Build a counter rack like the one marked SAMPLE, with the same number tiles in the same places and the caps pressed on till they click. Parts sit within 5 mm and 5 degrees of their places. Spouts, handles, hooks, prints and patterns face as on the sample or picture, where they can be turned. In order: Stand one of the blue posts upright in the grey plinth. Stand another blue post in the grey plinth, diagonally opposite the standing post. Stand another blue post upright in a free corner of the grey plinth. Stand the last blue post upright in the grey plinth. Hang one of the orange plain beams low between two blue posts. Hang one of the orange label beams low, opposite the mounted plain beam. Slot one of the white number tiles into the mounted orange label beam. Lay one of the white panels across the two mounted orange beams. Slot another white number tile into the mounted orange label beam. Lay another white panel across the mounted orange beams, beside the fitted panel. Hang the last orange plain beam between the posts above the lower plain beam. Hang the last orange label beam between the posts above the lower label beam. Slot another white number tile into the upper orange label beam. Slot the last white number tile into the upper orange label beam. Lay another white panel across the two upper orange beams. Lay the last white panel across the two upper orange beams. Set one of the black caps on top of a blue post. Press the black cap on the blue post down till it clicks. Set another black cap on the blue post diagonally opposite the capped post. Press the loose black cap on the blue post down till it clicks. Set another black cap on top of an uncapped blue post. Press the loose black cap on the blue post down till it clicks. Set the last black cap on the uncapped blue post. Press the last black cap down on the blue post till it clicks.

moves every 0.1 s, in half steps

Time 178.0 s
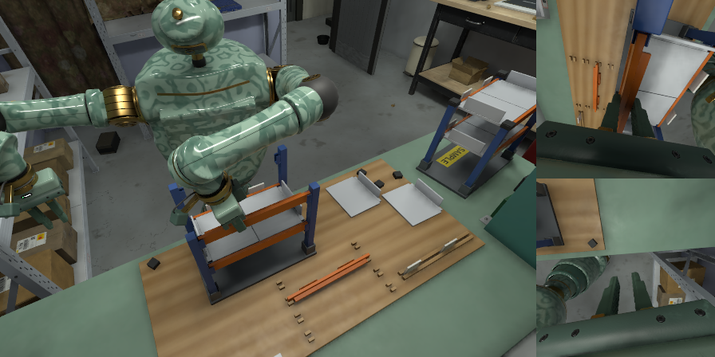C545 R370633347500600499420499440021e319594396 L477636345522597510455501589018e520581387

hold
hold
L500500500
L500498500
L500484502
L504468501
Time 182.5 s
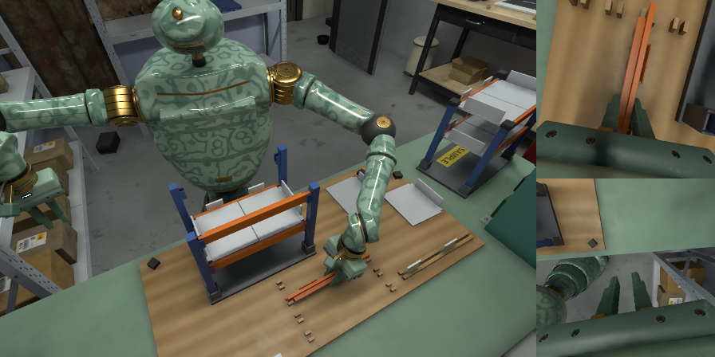C545 R370633347500600499420499440021e319593396 L533700343474595485453501588018e569625417

L498460500
L492440499
L479416491
L463400483
L450390474
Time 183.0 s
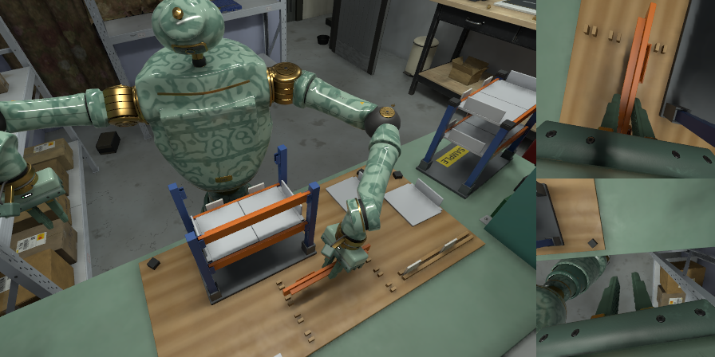C545 R370633347500600499420499440021e319593396 L529682340474595485453501588018e569618415

L444388473
L444386471
L444384471
L444384471
L444386473500502500500
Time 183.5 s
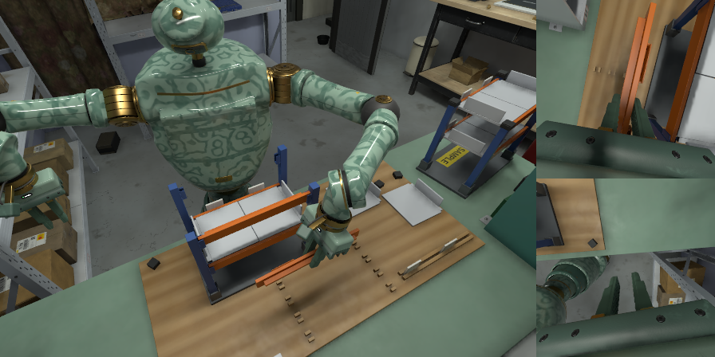C545 R370633347499600499420499440021e319593396 L514652332474595485453501588018e561603405

L444386473
L444386473
L443392481
L443406497
L442436536
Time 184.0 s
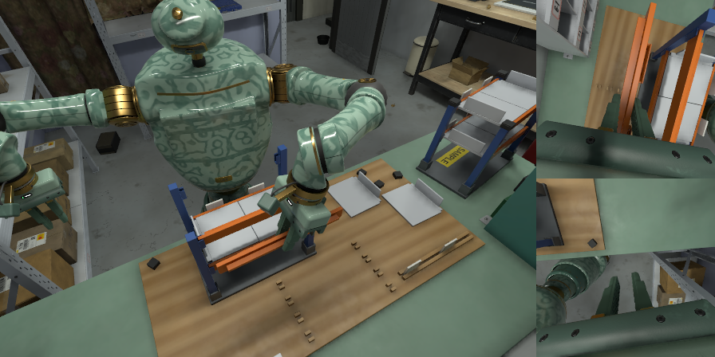C545 R370633347499600499420499440021e319593396 L499624327475596485453501588018e548587397

L441466574
L443486602
L442496614500502502500
L441500617
L439502619
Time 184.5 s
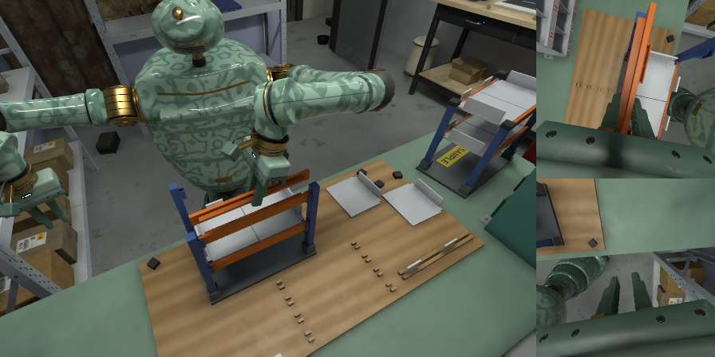C545 R370633347500600499420499440021e319593396 L483619352474595484454502589018e554585403

L439502619
L443502616
L449506603
L457512584
L473518554
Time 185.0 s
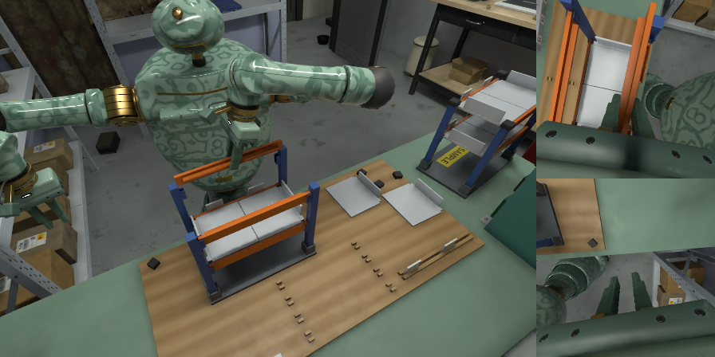C545 R370633347500600499420499440021e319593396 L469620379473595485454501589018e553584402

L487518526
L497512508
hold
hold
hold
L500502502
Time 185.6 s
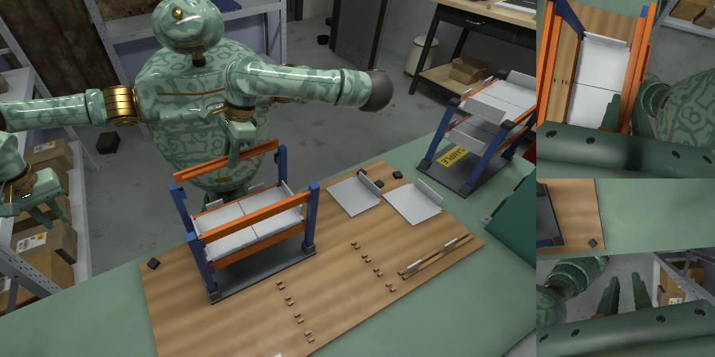C545 R370633347500600499420499440021e319593396 L467623383473595485454500589018e553586401

L502508502
L502514502
L500520502
L500526500
L500528500
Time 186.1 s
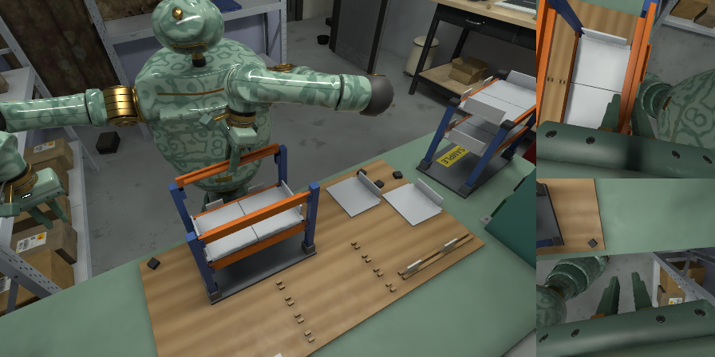C545 R370633347500600499420499440021e319593396 L467627383473595485454500589018e553588401

L500530500
L500532502
L500528502
L500522502
L500510502
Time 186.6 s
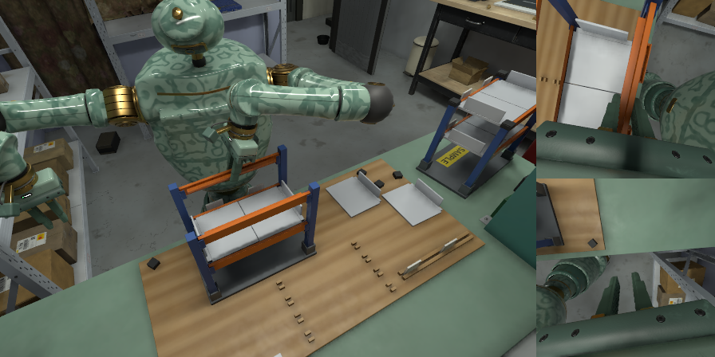C545 R370633347500600499420499440021e319593396 L467636383472595486454500589018e554593400

L500502502
hold
hold
L500502500500502500517
hold
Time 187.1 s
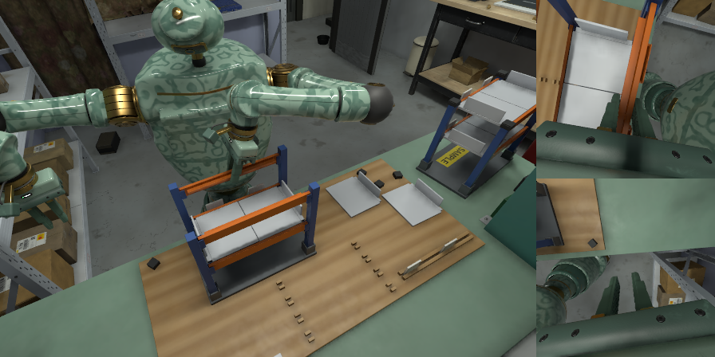C545 R370633347500600499420499440021e319593396 L467636383473595486455500589034e554593400

hold
hold
L500490502
L500476502
L502454500500498498500
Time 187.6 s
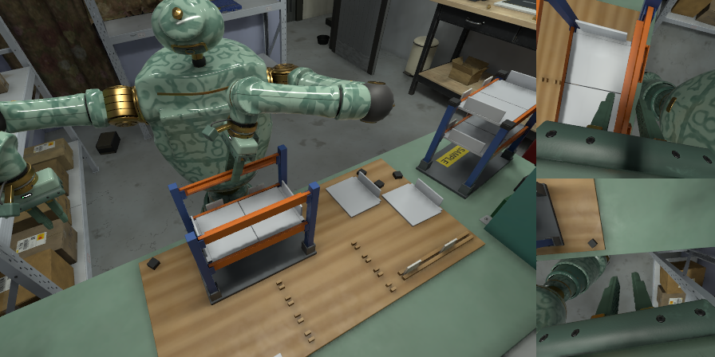C545 R370633347500600499420499440021e319593396 L468633383473595486455500589035e554592400

L508430497
L533430492503500494490
L571450485508500485500
L602474477513500478500
L621488470515500474500
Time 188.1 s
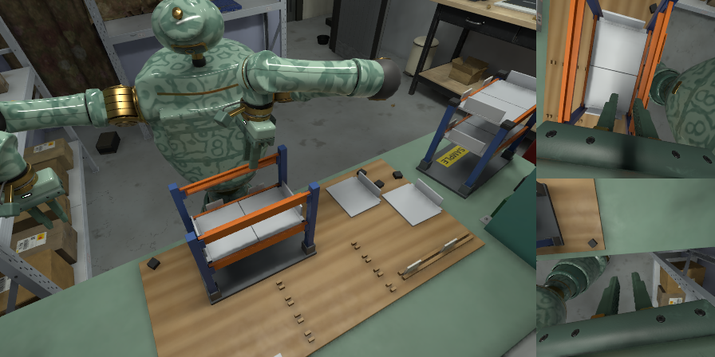C545 R370633347500600499420499440021e319593396 L484620378485599492454500589025e558582408

L631498469514500470500
L633500469514498468500
L635500468516498468500
L635500466516500468500
L637500466516500468500
